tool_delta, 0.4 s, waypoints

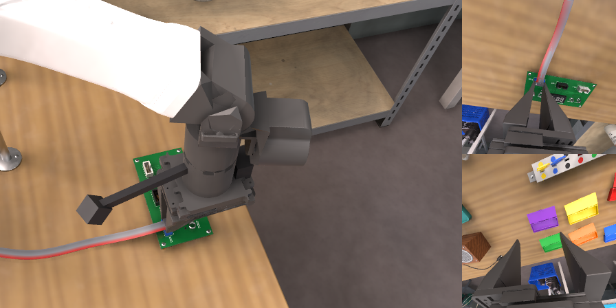R 76 504 -214, 3 100 1, -22 -1 98, 75. L -8 601 294, 0 100 1, -35 -1 94, 16. Camera 632, 10 83 55, 99 -12 0

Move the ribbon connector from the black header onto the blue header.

R500500500 L500500500500500500514
